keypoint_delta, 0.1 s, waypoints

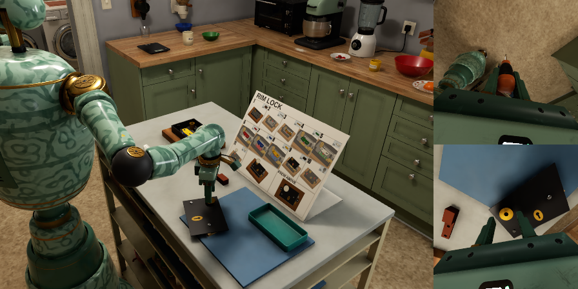R -19 736 915, 0 100 1, -16 1 -99, 46. L -895 522 1583, 0 100 0, 34 0 94, 28. Base. Camera 797, 0 52 86, 100 0 0

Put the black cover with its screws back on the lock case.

R499504500502500500502500500 L500501501491500473511500526 B500500500
